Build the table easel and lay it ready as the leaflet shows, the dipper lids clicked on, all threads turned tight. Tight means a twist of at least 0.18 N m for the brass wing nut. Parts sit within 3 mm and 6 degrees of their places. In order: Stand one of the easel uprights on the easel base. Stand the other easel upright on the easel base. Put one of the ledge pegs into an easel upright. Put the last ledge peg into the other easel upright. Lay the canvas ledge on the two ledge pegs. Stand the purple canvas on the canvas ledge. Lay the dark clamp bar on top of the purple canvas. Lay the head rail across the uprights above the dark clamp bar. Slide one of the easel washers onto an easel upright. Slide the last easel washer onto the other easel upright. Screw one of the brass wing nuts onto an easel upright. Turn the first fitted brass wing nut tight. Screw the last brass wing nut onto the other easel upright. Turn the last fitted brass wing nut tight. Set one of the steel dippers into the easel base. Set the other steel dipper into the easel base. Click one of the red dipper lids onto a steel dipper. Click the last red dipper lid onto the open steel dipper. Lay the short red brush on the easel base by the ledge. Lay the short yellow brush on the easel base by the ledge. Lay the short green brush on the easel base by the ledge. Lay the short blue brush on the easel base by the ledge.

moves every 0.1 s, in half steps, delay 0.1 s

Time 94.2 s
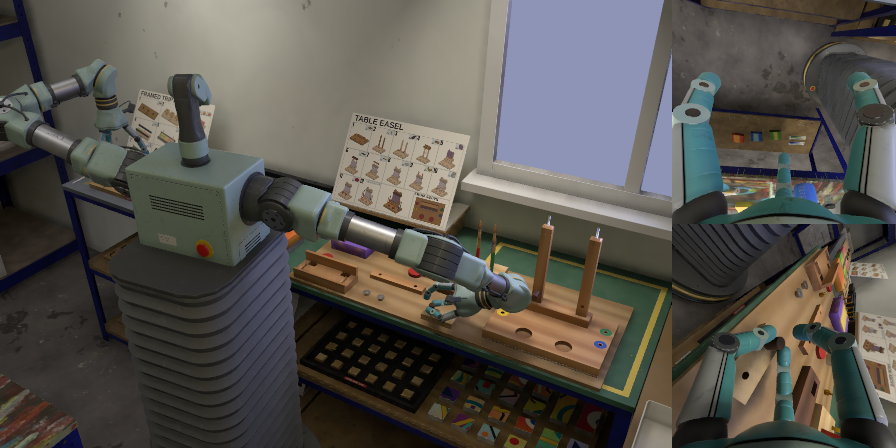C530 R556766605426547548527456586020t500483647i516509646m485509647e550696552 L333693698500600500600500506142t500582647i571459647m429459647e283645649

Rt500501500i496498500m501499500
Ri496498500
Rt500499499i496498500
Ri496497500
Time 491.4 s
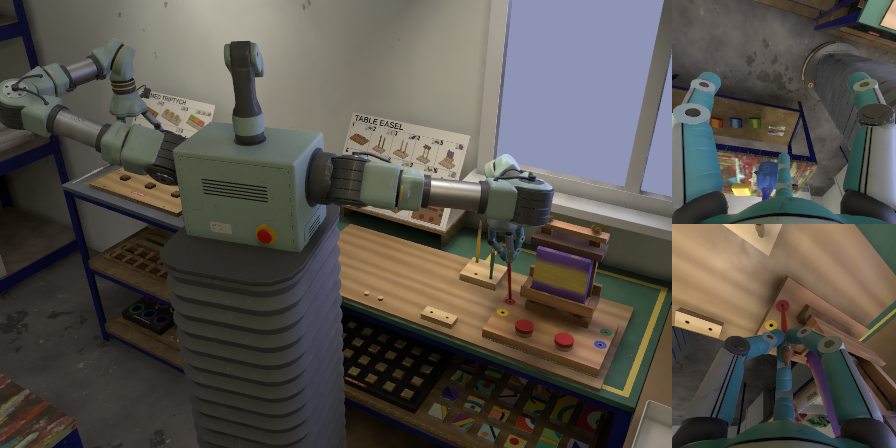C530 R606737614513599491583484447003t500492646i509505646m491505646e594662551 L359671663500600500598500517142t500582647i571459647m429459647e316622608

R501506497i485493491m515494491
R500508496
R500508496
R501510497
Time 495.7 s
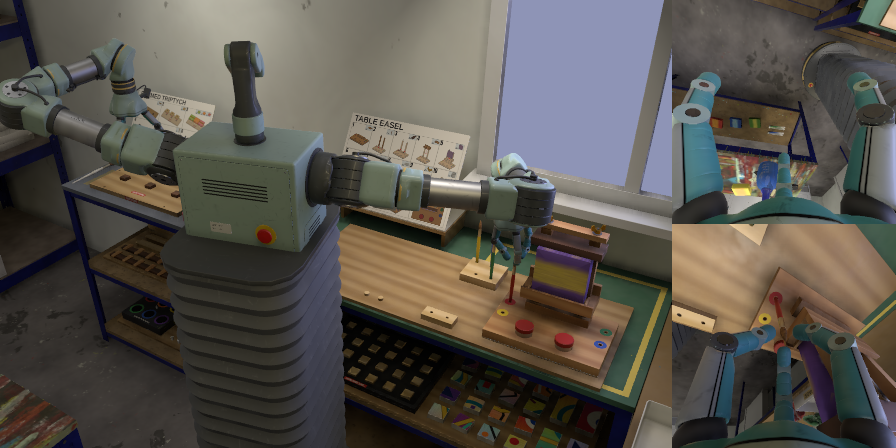C530 R609732611513599492583485447024t500480646i517510647m483510647e594659547 L359671663500600500598500517142t500582647i571459647m429459647e316622608

R487454552503500505500t500499500
R481452580506500508500
R475454606507500510500
R469462625508500511500
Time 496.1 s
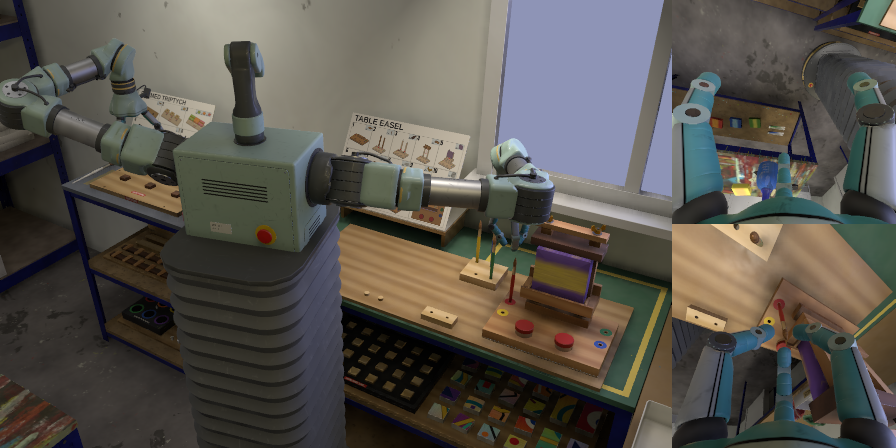C530 R607725620510599494584489447026t500479646i517510647m482511647e595661556 L359671663500600500598500517142t500582647i571459647m429459647e316622608

R465476639507500512500
R465496643506500511500
R466516640506500511500
R468530623
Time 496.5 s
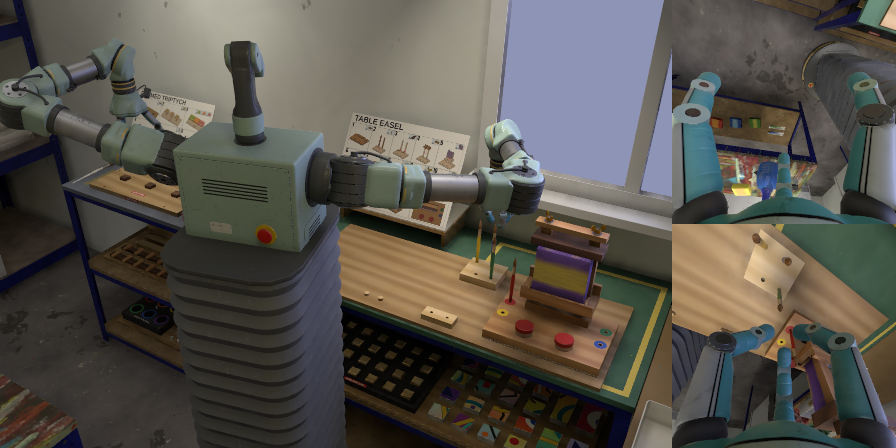C530 R602722643503600498584496447026t500479646i517510647m482511647e593665577 L359671663500600500598500517142t500582647i571459647m429459647e316622608

R473536603505500504500
R480534574
R486528550503500501500
R493518526
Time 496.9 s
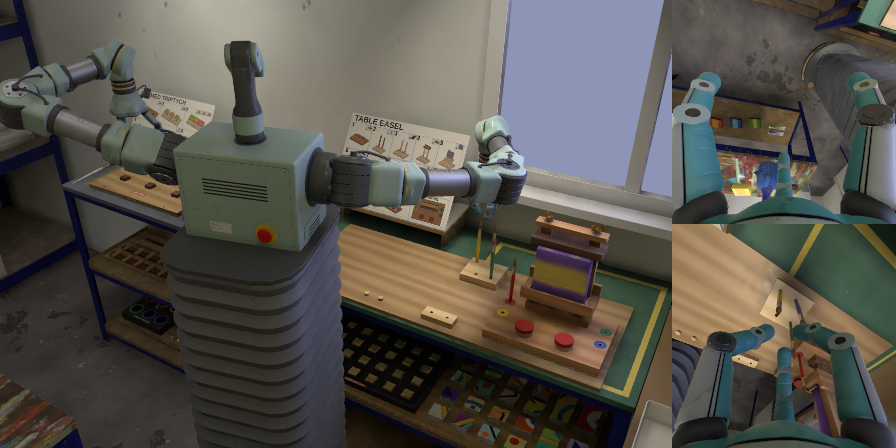C530 R598728660500600499584500446026t500479646i518510647m482511647e588669591 L359671663500600500598500517142t500582647i571459647m429459647e315622608

R497510511
hold
hold
hold
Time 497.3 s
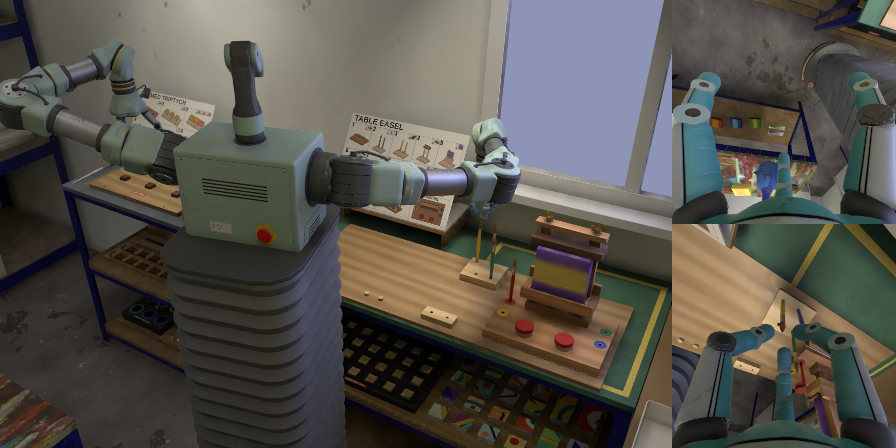C530 R598730662500600500584500446026t500479646i518510647m482511647e588670593 L359671663500600500598500517142t500582647i571459647m429459647e315622608

R497504499
R497512499
R496528500
R497540499
R496550497
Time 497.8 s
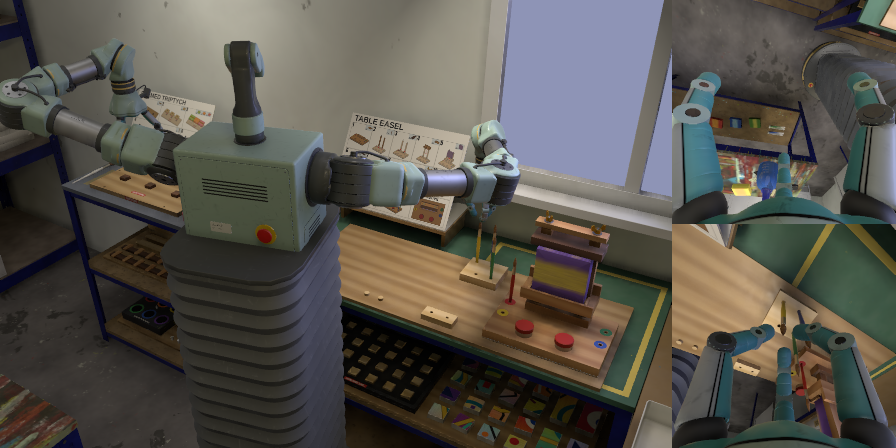C530 R597733663500600500585500447026t500479646i518510647m482511647e587672593 L359671663500600500598500517142t500582647i571459647m429459647e315622608

R498554496
R499550498
R501542497
R499528498
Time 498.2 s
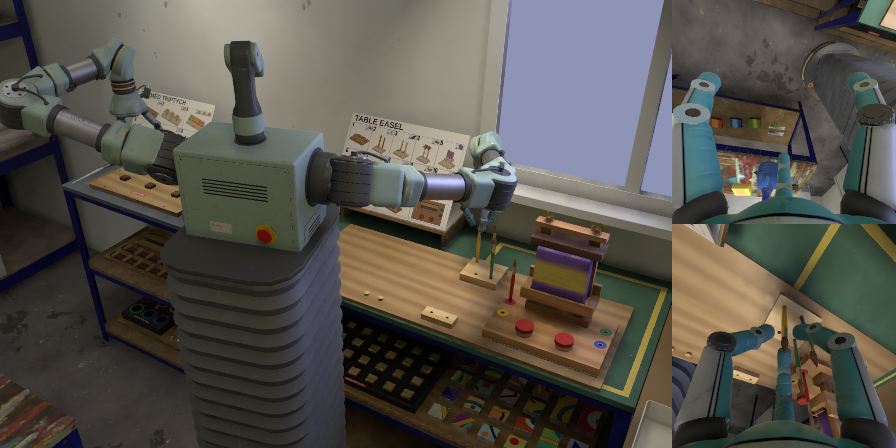C530 R597742663500600500584500446026t500479646i518510647m482511647e586677593 L359671663500600500598500517142t500582647i571459647m429459647e315622608

R499516498
hold
hold
hold
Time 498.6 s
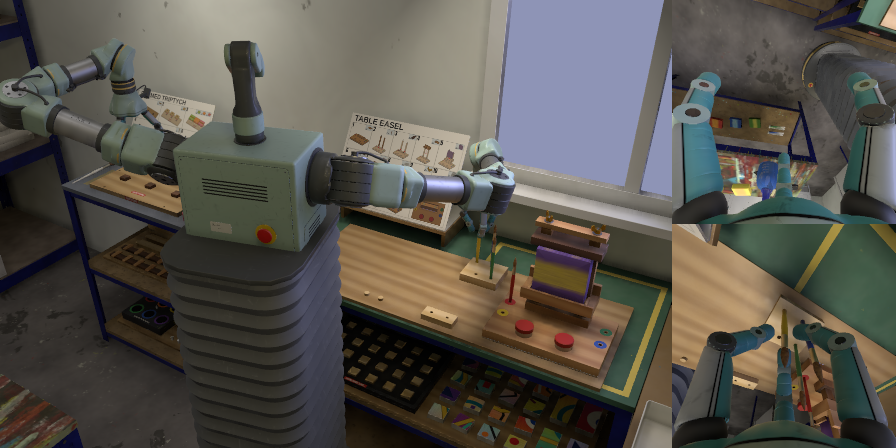C530 R597745663500600500585500447026t500479646i518510647m482511647e585678594 L359671663500600500598500517142t500582647i571459647m429459647e315622608

Rt500504500i496498500m504498500
Rm504497500
Rt500504500i496497500m504497500
Rt500504500i495497500m505497500
Rt500504500m505497500
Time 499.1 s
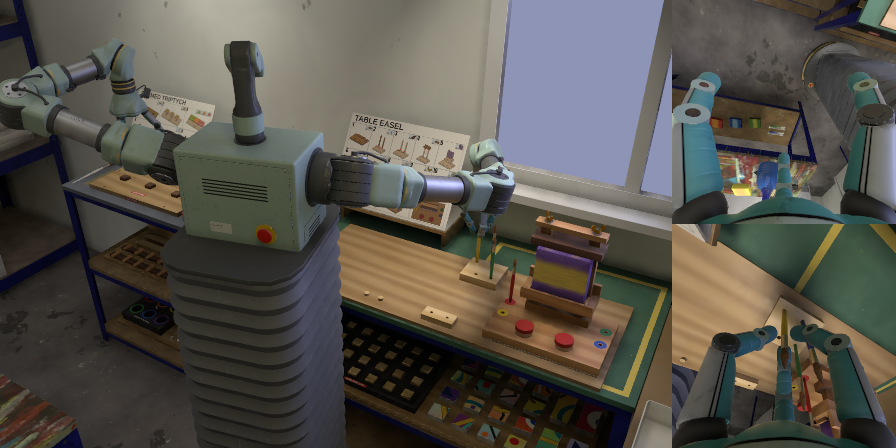C530 R597745663500600500585500447016t500483646i514508647m486508647e585678594 L359671663500600500598500517142t500582647i571459647m429459647e315622608

Rt500504500i495497500m505497500
Rt500504501i495497500m505497500
Rt500504501i495497500m505497500
Rt500501499i497498498m503498498
